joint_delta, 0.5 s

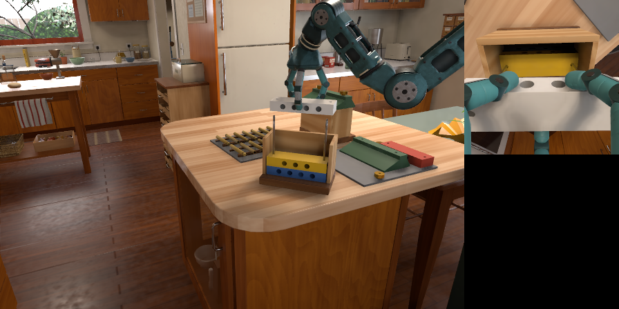R joints 46 37 103 -21 -104 -160, 390 -374 1161, -1 1 -100, -21 98 1, 65, tips 0 -37 152, 32 18 151, -43 25 152. Torso joints 834. Base. Camera 938 431 1377, -34 -87 -37, -92 38 -3

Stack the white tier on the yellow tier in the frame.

R484495486503521510485t499505499i490503499m517487496 B500500500
